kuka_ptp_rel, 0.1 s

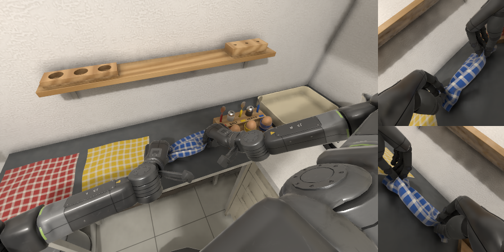R joints 36 91 -80 130 -21 -37 104, 366 -349 38, 37 3 -93, 93 8 37, 0, tips 15 39 126, 22 53 126, 4 50 127, -12 47 122, -27 49 109. L joints 61 6 -96 102 4 -66 77, 401 -178 42, 31 -22 -93, -76 53 -37, 0, tips 17 -52 119, 22 -65 125, 4 -56 124, -13 -57 122, -27 -59 109. Torso joints 383. Base. Head -34 46. Camera 58 -49 575, 57 -39 -72, -57 -82 0

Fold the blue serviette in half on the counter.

R: PTP_REL {A1 -0.56, A2 0.12, A3 -0.54, A4 0.56, A5 -1.44, A6 -0.76, A7 0.94}
L: PTP_REL {A1 -0.60, A2 0.21, A3 -0.33, A4 0.73, A5 -0.79, A6 -0.57, A7 0.27}
